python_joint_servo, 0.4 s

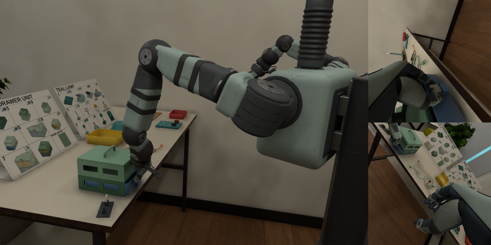R joints 151 83 58 121 72 -18 -81, 409 -314 1095, 1 1 -100, 80 60 1, 33, tips 13 17 104, 17 62 106, 3 62 105, -11 62 102. L joints 112 5 -7 104 -39 24 -84, 529 159 843, 40 13 -91, -43 90 -6, 10, tips 14 -23 104, 13 -53 105, 5 -38 52, -9 -36 47. Torso joints 759. Base. Camera -197 769 1323, 63 -73 -27, -75 -66 4
right.servo_j([2.629, 1.449, 1.012, 2.120, 1.257, -0.313, -1.410])
right.gripper.move(0.033)
right.move_thumb(0.013, 0.017, 0.104)
right.move_index(0.017, 0.062, 0.106)
right.move_middle(0.003, 0.062, 0.105)
right.move_ring(-0.011, 0.062, 0.102)
left.servo_j([1.961, 0.088, -0.130, 1.809, -0.675, 0.423, -1.467])
left.gripper.move(0.010)
left.move_thumb(0.014, -0.023, 0.104)
left.move_index(0.013, -0.053, 0.105)
left.move_middle(0.005, -0.038, 0.052)
left.move_ring(-0.009, -0.036, 0.047)
torso.move(0.759)
base.move(0.000, 0.000, 0.000)

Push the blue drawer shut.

right.servo_j([2.626, 1.444, 1.010, 2.116, 1.252, -0.313, -1.411])
right.move_thumb(0.012, 0.017, 0.104)
left.servo_j([1.933, 0.094, -0.128, 1.773, -0.677, 0.411, -1.461])
left.gripper.move(0.000)
left.move_thumb(0.014, -0.035, 0.101)
left.move_index(0.015, -0.042, 0.102)
left.move_middle(0.005, -0.038, 0.053)
